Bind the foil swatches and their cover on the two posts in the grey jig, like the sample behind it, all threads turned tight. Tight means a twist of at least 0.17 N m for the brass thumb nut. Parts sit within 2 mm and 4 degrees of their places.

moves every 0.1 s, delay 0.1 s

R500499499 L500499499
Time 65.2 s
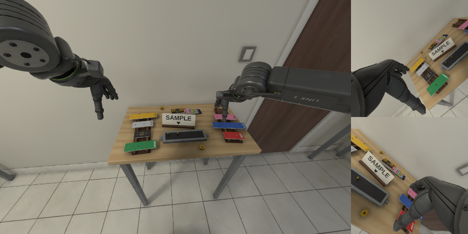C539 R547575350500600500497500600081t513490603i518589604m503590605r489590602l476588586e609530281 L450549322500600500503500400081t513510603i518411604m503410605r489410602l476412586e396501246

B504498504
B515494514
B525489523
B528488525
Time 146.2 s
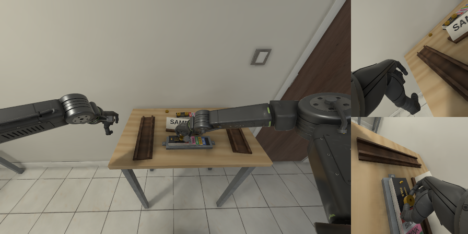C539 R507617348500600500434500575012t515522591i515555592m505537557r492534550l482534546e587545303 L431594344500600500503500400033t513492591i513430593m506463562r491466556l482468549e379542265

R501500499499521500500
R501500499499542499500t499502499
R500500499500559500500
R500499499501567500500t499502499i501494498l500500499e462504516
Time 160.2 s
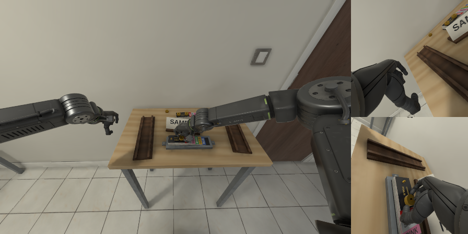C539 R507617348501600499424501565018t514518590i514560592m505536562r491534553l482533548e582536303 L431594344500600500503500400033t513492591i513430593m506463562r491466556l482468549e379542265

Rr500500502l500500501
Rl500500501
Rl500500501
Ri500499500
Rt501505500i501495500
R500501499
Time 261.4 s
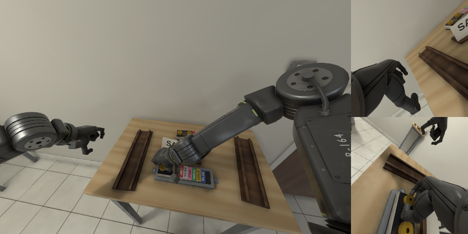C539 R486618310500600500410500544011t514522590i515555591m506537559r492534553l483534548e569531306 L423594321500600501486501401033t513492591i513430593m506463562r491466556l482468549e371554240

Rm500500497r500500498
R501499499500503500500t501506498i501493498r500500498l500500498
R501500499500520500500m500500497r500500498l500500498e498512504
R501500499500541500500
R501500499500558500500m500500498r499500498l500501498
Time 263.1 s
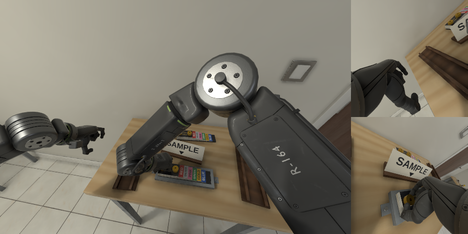C539 R487618311500600500588500547011t514523590i514555592m506538553r491535547l482535543e522525298 L424594322500600501486501401033t513492591i513430593m506463562r491466556l482468549e372554241

hold
hold
hold
R500499499500498500500t501505499i501495498r500501500
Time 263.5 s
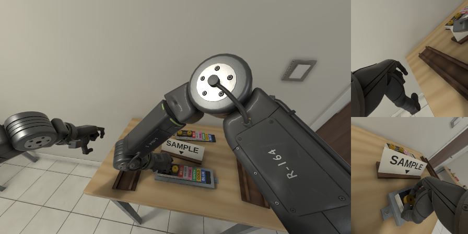C539 R487617310501600500592500540011t514523590i514556592m506538553r491535547l482535543e521525298 L424594321500600501486501401033t513492591i513430593m506463562r491466556l482468549e371554240

R501499500500493500500t500502499i500498499
R501500500500476500500t500499500i500501500r500499500e510500505
R501500500500457500500t500498500i500501500r500499500e523503512
R501500499500441500500t500497500i500502500e536508519
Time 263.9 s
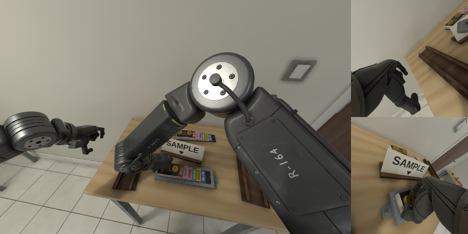C539 R487618311501600500582499557013t514522590i514557592m506538553r491535547l482535543e523525299 L424594321500600501486501401033t513492591i513430593m506463562r491466556l482468549e372554240

R501500499500434501500t500497501i500502500e547513523
R501499498500431501500t499497500i500503500e557519525
R500499498500430501500
R500499498500430501500m500499503r500500501l500500501
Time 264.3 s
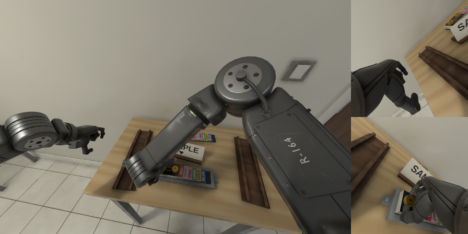C539 R487618311501600499534500594017t514519591i514559592m506538553r491535547l482535543e534528304 L424594321500600501486501401033t513492591i513430593m506463562r491466556l482468549e371554240

R500499497500430501500m500499506r500499503l500499503e562506508
R501499497500430501500m500499506l501498504e574522508
R502499498500430501500m500500505r500499505l501499504e575525504
R503499500500430501500m500500504r500500504l500500503
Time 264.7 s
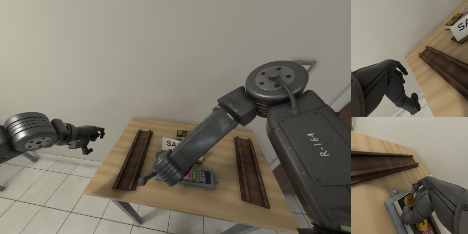C539 R486618310501600499461502592018t513518590i514560592m506536559r492534550l482533546e552530308 L424594321500600501486501401033t513492591i513430593m506463562r491466556l482468549e372554240

R502499500501433501500r500500503l500500503
R501498500501450502500r500500502
Rr500500502
R501498500500487502500
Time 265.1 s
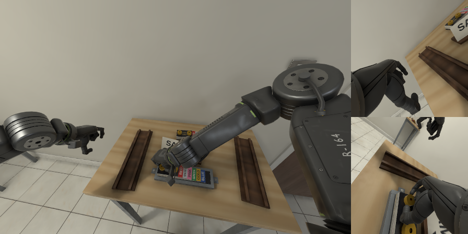C539 R486618310501600500413501550018t513518590i514560592m506536562r492534554l482533549e567531307 L423594321500600501486501401033t513492591i513430593m506463562r491466556l482468549e371554240

hold
hold
R501500499500500500500
Rt501503500i500497500
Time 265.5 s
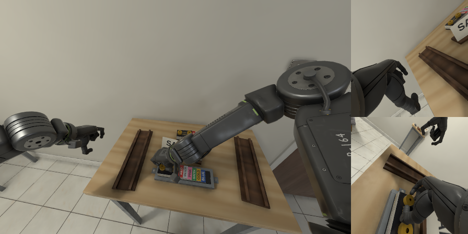C539 R486617310500600500410500544018t514518590i514560592m506536562r492534555l482533550e569530306 L423594321500600501486501401033t513492591i513430593m506463562r491466556l482468549e371554240

Rt501505500i500495500
Ri500495500
Ri500496500
R501500499t500499500i501498499
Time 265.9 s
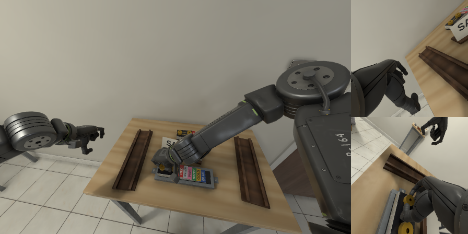C539 R486617310500600500410500544012t514521590i515555592m506536562r492534555l482533549e569530306 L423594321500600501486501401033t513492591i513430593m506463562r491466556l482468549e371554240

Rt500502499i501496498m500500499r500500499l500500499
Rt500505498i501494497m500500497r500500497l501500498
hold
Rt501507498i501493498m500500497l501500498
Rm500500497r500500498l500500498
Rr500500498
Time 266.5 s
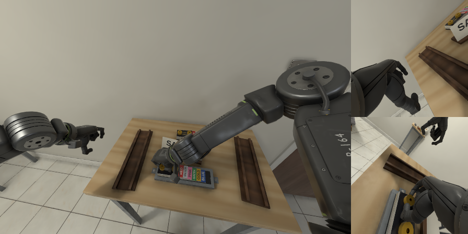C539 R486617310500600500410500544011t514522590i515555592m506537558r492534552l482533547e568530306 L423594321500600501486501401033t513492591i513430593m506463562r491466556l482468549e371554240

Rm500500497r500500498l500500498
R501500500500503500500
R501500499500521500500m500500498r500500498l500501498
R501500499500541500500e491522509
R501500499500558500500i501493497m500501498r500501498l500501498
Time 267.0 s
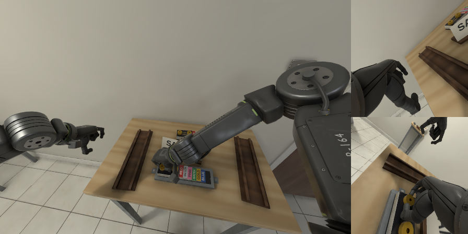C539 R486618311501600500415501552011t514522591i515555592m506537555r492533550l482534545e568533307 L423594321500600501486501401033t513492591i513430593m506463562r491466556l482468549e371554240

R501500499501566500500
R500500499501569500500e444505507
R500500499501570500500e427483497
R500499499502571500500r500501499l500501500e424475491
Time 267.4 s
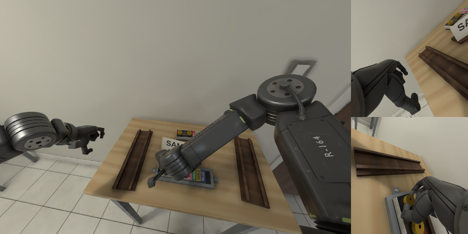C539 R486618311501600498466502594011t514522591i515555592m506538553r492534548l482534543e554536310 L423594321500600501486501401033t513492591i513430593m506463562r491466556l482468549e371554240

R501499499502571499500e424472483
R501499499502572499500e429475478
R501499499502571499500e434478474
R501499499502572499500e442483474
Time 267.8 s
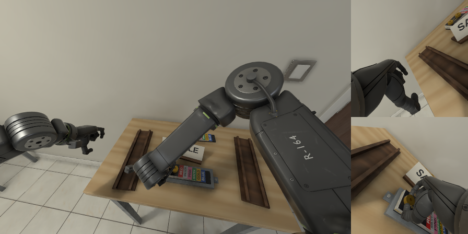C539 R487618311500600498531501595011t514522591i515555592m506538553r492535547l482535543e538529306 L423594322500600501486501401033t513492591i513430593m506463562r491466556l482468549e371554240

R500499499502568499500e452489476
R500499499501551500500
hold
hold
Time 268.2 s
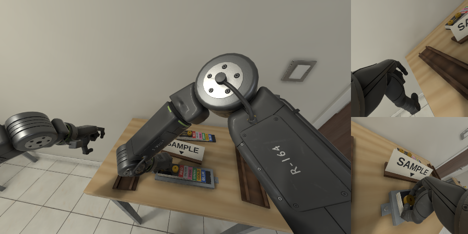C539 R487618311501600500587500549011t514523591i515555592m506538553r492535547l482535543e522525299 L424594322500600501486501401033t513492591i513430593m506463562r491466556l482468549e372554241

hold
Rt501505498i501494498r499501499
Rt501503499i500496499r499501500
Rt501502499i500497499
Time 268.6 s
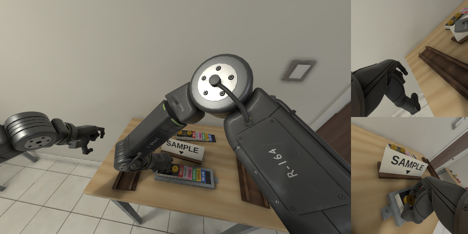C539 R487618311500600500591500542011t514523591i515555592m506538553r491536547l482535543e521525298 L424594321500600501486501401033t513492591i513430593m506463562r491466556l482468549e371554240

R500500499500498500500t500501500i500499500r501500500
R501500499500494500500t500499500i500500499r501499500
R501500499500476500500t500498500i500501500e510501505
R501500500500458500500t500497500i500501499e522504512
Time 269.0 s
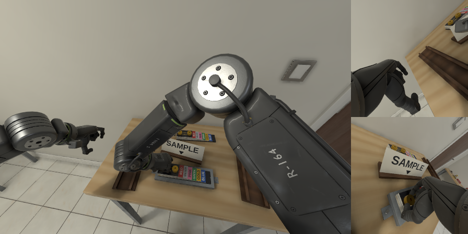C539 R487618311500600500590500544012t514522591i514556592m506538553r492536547l482535543e521525298 L424594321500600501486501401033t513492591i513430593m506463562r491466556l482468549e371554240

R501500499500442500500t500497500i500502500e535508518
R501499499500435500500t500497500i500503500e546513522
R501499498500432501500e556520524
R500499498500432501500m500499504r500498502l500499501
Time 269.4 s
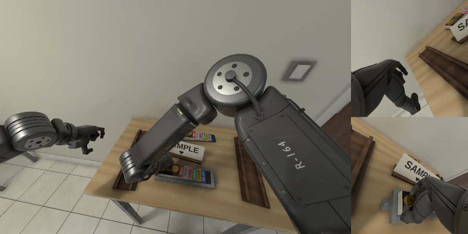C539 R487618311501600499549500587017t514518591i514559592m506538553r492535547l482535543e534528304 L424594321500600501486501401033t513492591i513430593m506463562r491466556l482468549e372554240

R500499499500432501500m500499506r500499505l501498503
R500499498500431501500t500501500m500499506l501498505e561506507
R501499497500431501500m500500505r500500503e574522508
R501499498500430501500m500500504r500500502e576526505
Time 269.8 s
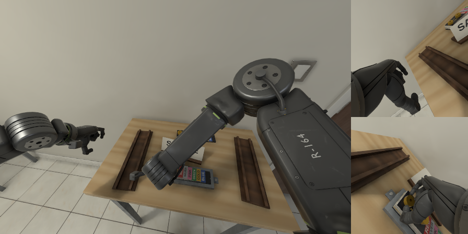C539 R486618311501600499479501598017t514518591i514560592m506536559r492534552l482533547e552530308 L424594321500600501486501401033t513492591i513430593m506463562r491466556l482468549e371554240

R502499500501431501500l500500501
R502499501501434502500r500500502l500500502
R502498500501451502500
R501498500r499500502
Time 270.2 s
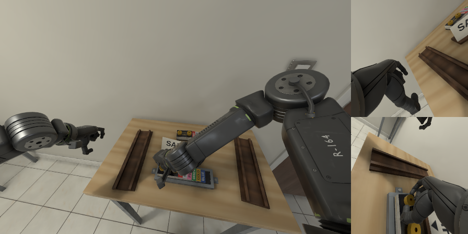C539 R486618310502600500419502559017t514519591i514560592m506536562r492534554l482533549e568532307 L423594321500600501486501401033t513492591i513430593m506463562r491466556l482468549e371554240

hold
hold
hold
hold
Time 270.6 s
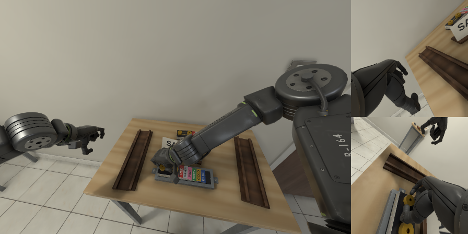C539 R486618311500600500410500545017t514519591i514560592m506536562r491534555l482533550e569531306 L423594321500600501486501401033t513492591i513430593m506463562r491466556l482468549e371554240

Rt501503500i500497500
Rt501505500i501495500
Ri501495500
Rt500501500i500499500
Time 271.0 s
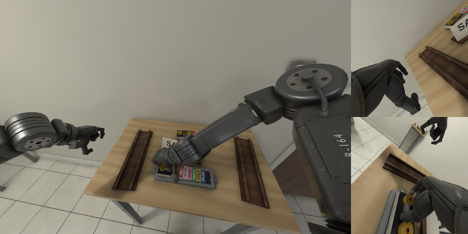C539 R486618311500600500411500545013t514521591i515557592m506536562r491534555l482533550e569531306 L423594321500600501486501401033t513492591i513430593m506463562r491466556l482468549e371554240

Rt500501499i500498498m500500499
Rt500504498i500495497m500500498r500500498l500500498
Rt500506498i501494497m500500497
Rr500500497l501500498
Rt501507498i501493498m500500497l501500498
Rr500500498
R501500499500503500500m500500497r500500498l500500498
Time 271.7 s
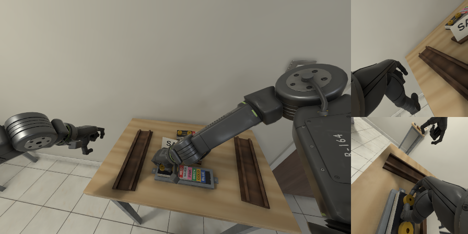C539 R486618311500600500411500545011t514522591i515555591m506536558r491534552l482533547e569531306 L423594321500600501486501401033t513492591i513430593m506463562r491466556l482468549e371554240

R501500499500520500500r500500498l500500498e497511504
R501500499500541500500
R500500499500558500500i501494498m500500497r500501498l500501498
R500499499501567500500r500501498e462522512
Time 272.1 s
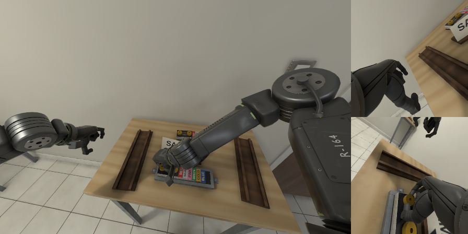C539 R486618311501600499429501570011t514522591i515555591m506536556r492534550l482533545e567535308 L423594321500600501486501401033t513492591i513430593m506463562r491466556l482468549e371554240

R500499499501570500500l500501498e442503506
R500499499501571500500m500501499r500501498e427482497
R500499499502571500500l500501499e421474489
R500499499502571499500e422471482
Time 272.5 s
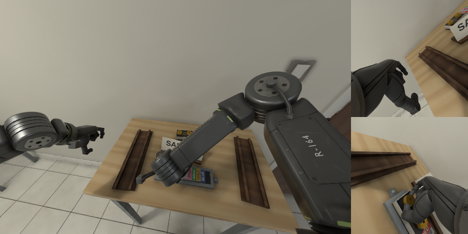C539 R486618311500600498495502600011t513522591i515555591m506537553r492535547l482535543e548533309 L423594321500600501486501401033t513492591i513430593m506463562r491466556l482468549e371554240

R501499499502571499500e428474477
R501499499502572499500e435478474
R501499499501572499500t502507497r500501500e443484474
R500499499501568499500e453489476
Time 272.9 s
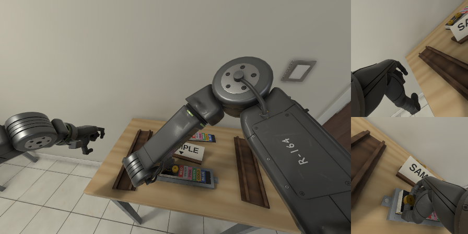C539 R487618311500600499565500576011t513522591i515555592m506537553r492535547l482535543e528526302 L424594322500600501486501401033t513492591i513430593m506463562r491466556l482468549e371554241

R500499499501551500500
hold
R500499500
R500499500500505500500
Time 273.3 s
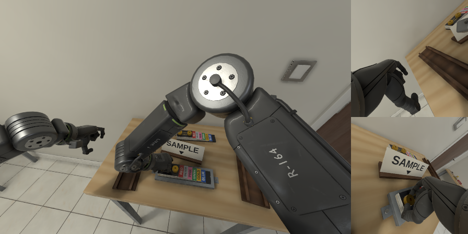C539 R487618310500600500591500542011t513523590i514555592m506537553r492536547l482535543e521525298 L424594322500600501486501401033t513492591i513430593m506463562r491466556l482468549e371554241

Rt502506498
Rt502507497i501493497
Rt502505498i501495498
R500499500500498500500t500502499i500498499
R500499500500493500500t500499500i500501500
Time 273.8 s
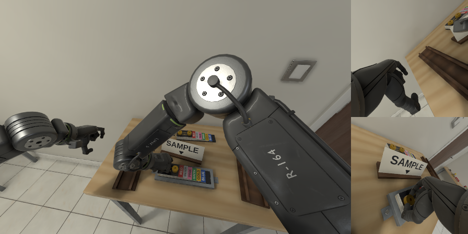C539 R487618311500600500591500541011t513523590i514555592m506537553r492536547l482535543e521525298 L424594322500600501486501401033t513492591i513430593m506463562r491466556l482468549e371554240

R501500500500476500500t500498500i500501500e510501505
R501500499500457500500t500497500i500501500e523504512
R501500499500442500500t500497501i500502500e536508519
R501499499500434500500t500497500i500503500e547513523
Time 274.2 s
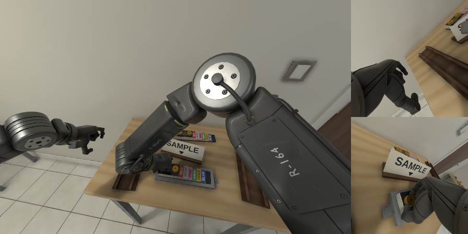C539 R487618311501600500577500564014t513520590i514557592m506537553r492536547l482535543e526525301 L424594321500600501486501401033t513492591i513430593m506463562r491466556l482468549e372554240

R501499498500432501500i500503500e556519524
R500499498500431501500m500499504r500499504l500500502
R500499498500431501500m500499506r500499503l500498504
R500499498500430501500t501500500m500499506r500498504l501497504e562506508
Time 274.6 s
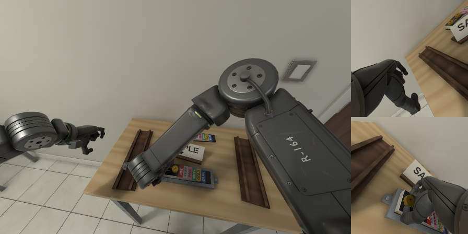C539 R487618311501600499525501597018t513518590i514560592m506537554r492535548l481535543e538529306 L424594321500600501486501401033t513492591i513430593m506463562r491466556l482468549e371554240

R501499497500430501500m500500505r500499504l501499504e575522509
R502499498500430501500i500500499l500500502e576526505
R502500500500431501500m500500502r500501503l500500502
R502499501501434501500r500500502
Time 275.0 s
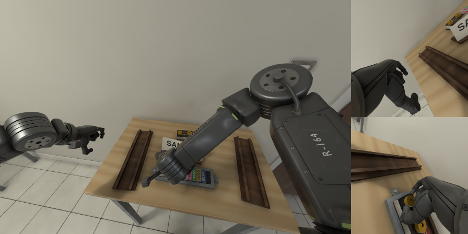C539 R486618310501600499445502583018t514518590i514560592m506536561r492534553l482533548e563534308 L424594321500600501486501401033t513492591i513430593m506463562r491466556l482468549e371554240

R501498500501451502500
Rl500500501
R501498500500487502500
Rm500500501
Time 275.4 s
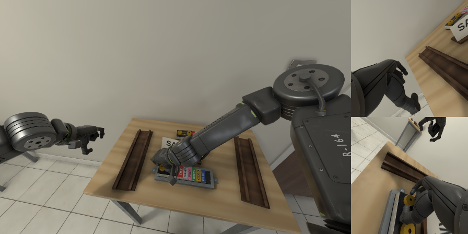C539 R486618310501600500412501548018t514518590i514560591m506536562r492534555l482533549e568531306 L423594321500600501486501401033t513492591i513430593m506463562r491466556l482468549e371554240

hold
hold
hold
Rt500503500i500498500
R500500499t500505500i500495500
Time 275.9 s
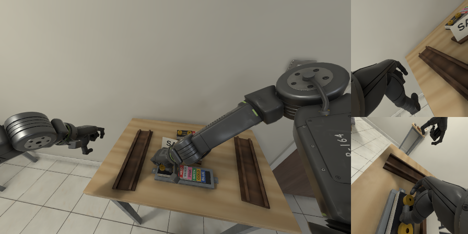C539 R486618311500600500410500544018t514518590i514560591m506536563r492534555l482533550e569530306 L423594321500600501486501401033t513492591i513430593m506463562r491466556l482468549e371554240

R500501499
Ri500496500
Rt500500499i500500499
Rt500503499i500498499m500500498r500500498l501500498
Rt501504498i501496498m500500497
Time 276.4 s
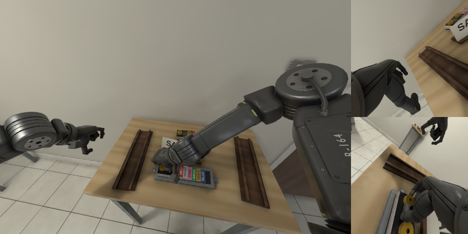C539 R486618311500600500410500544012t514521590i515556591m506536562r492534554l482533549e569531306 L423594321500600501486501401033t513492591i513430593m506463562r491466556l482468549e371554240

Rr500500497
Rt501507498i501495498m500500497l501500498
Rm500500497r500500498
R500499499500504500500r500500498l500500498
R500500499500521499500t500506498m500500497r500500498l500500498e498511505
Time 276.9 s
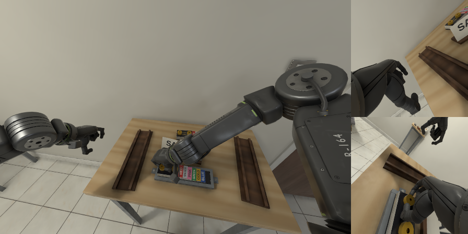C539 R486618311500600500411500545011t514522590i515555591m506536557r492534551l483533547e569531306 L423594321500600501486501401033t513492591i513430593m506463562r491466556l482468549e371554240

R500500499500542500500r500500498
R500500499500559500500m500500497r500500498l500500498e474522511
R500499499501567500500
R500499499501571500500e442504506
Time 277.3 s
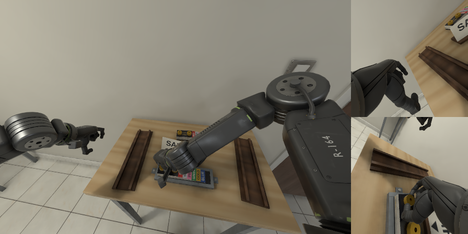C539 R486618311501600499443502582011t513522590i515555590m506536554r492533549l482533544e563537309 L423594321500600501486501401033t513492591i513430593m506463562r491466556l482468549e371554240

R500499499501571500500t502506498i501494499m500501499r500501499l500501499e428484497
R500499499502572500500e422475489
R500499499502572499500e421471481
R501499499502572499500e427474476
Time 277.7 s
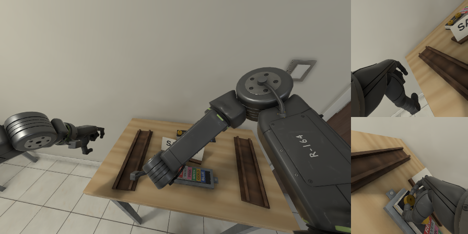C539 R486618311500600498514502599011t513522591i515555591m506537553r492534548l482534543e542531308 L423594321500600501486501401033t513492591i513430593m506463562r491466556l482468549e371554240

R501499499502573499500m500501499r499501499l500501499e435478474
R501499499502573499500e443485474
R500499499501569499500e453491477
R500499499501551500500
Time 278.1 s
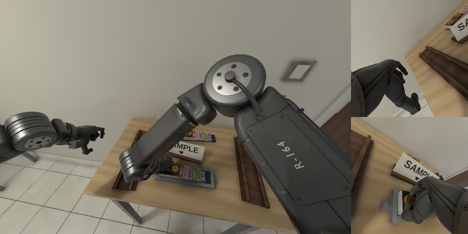C539 R487618311501600499579500562012t513522590i515555591m506538552r491535547l482535543e525525300 L424594322500600501486501401033t513492591i513430593m506463562r491466556l482468549e372554241

R499499499501530500500
hold
hold
R500500499500502500500
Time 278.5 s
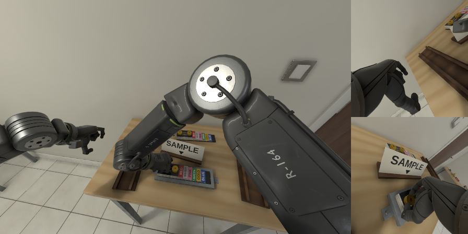C539 R486618311500600500592500540011t513523590i515556592m506538552r491535547l482535543e520525298 L424594321500600501486501401033t513492591i513430593m506463562r491466556l482468549e371554240

hold
Rt502504499i500495498r500501500
R500500499500499500500t501501499i500498499
R501500499500493500500t500499500i500501500r500499500
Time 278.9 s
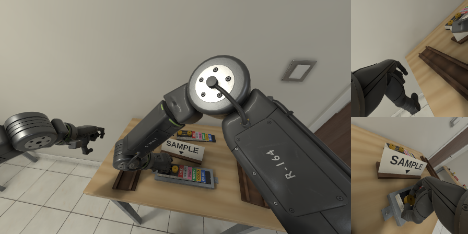C539 R486618311501600500592500539011t514523590i515556592m506538552r491536547l482535543e520525298 L424594321500600501486501401033t513492591i513430593m506463562r491466556l482468549e371554240

R501500499500476500500t499498500r500499500e510500505
R501499499500457500500t499497500i500502500e523503512
R501499499500442500500t499497500i500502500e535507518
R501499499500434501500t500497500i500503500e546512522
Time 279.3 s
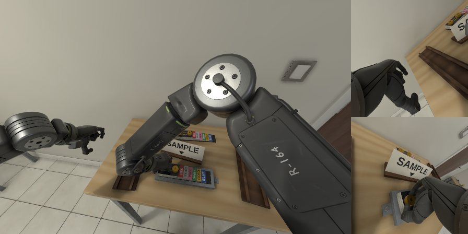C539 R487618311501600499573500568015t513520590i515558592m506538552r491535547l482535543e526526301 L424594321500600501486501401033t513492591i513430593m506463562r491466556l482468549e372554240

R501499499500431501500m500499503r500500502l500500502e556519524
R500499498500430501500i499501500m500499505r500499505l500499502
R500499498500430501500r500499504l500498505
R500499498500430501500m500500505l500499503e561505508
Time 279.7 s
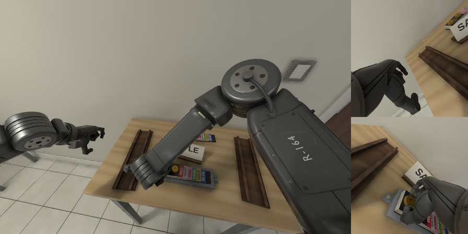C539 R486618311501600499517501599018t513518590i514560592m506537556r492534550l482534544e538529306 L424594321500600501486501401033t513492591i513430593m506463562r491466556l482468549e371554240

R501499497500430501500m500500505r500500502e574521509
R501499498500430501500l501500501e576525506
R502500500500430501500t501500500m500500503r500500502l501500501
R502499500501433501500r500500502l500500501
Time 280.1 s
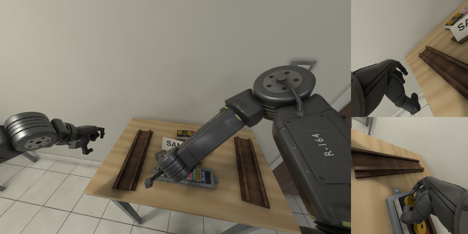C539 R486618310501600499446502584018t513518590i514560592m506537561r492534553l482533547e558533308 L424594321500600501486501401033t513492591i513430593m506463562r491466556l482468549e371554240

R502499500501450502500l500500501
R501498500r500500502l500500501
Rl500500501
Rl500500501
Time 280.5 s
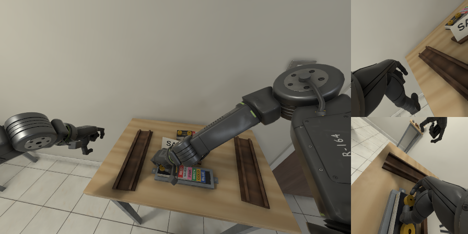C539 R486618310501600500411500546018t514518590i514560592m506537562r492534555l482533549e568531307 L423594321500600501486501401033t513492591i513430593m506463562r491466556l482468549e371554240

hold
hold
Rt500503501i500497500l501500501
R501499499500500500500t500505500i501495500
Ri501495500
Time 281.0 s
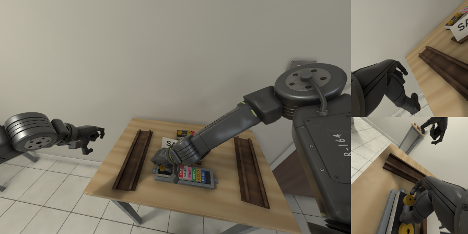C539 R486618311500600500411500545016t514519591i514559592m506537562r492534556l482533550e568531306 L423594321500600501486501401033t513492591i513430593m506463562r491466556l482468549e371554240

Rt500500499i500499500
Rt500501499i500498499m500500499r500500499l500500499
Rt500504498i500496497m500500497r500500497l500500498
Ri501495497
Rt500507498i501494498m500500497l501500498
Rm500500497r500500498l501500498
